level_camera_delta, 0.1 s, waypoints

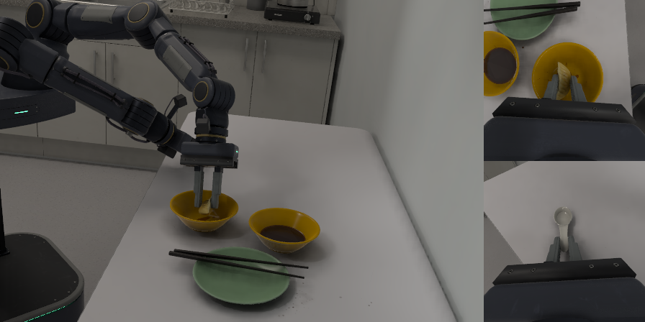R -68 532 1303, 59 58 56, 69 -1 -72, 15. L -26 509 986, 2 88 -47, -97 14 22, 24. Camera 1308, 4 38 92, 100 -9 0

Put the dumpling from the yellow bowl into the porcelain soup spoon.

R501499500500501500497 L500475505500500501501
